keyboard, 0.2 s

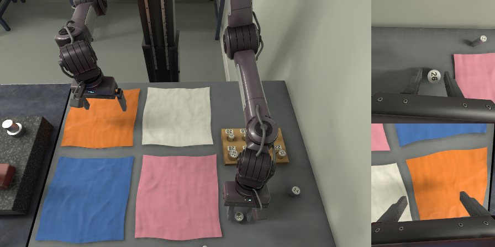R -253 603 402, 0 100 0, -100 0 5, 110. L 158 690 87, -2 91 -42, -100 0 5, 45. Base. Camera 1626, 1 87 49, 100 -1 0

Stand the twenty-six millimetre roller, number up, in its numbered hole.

L> f1
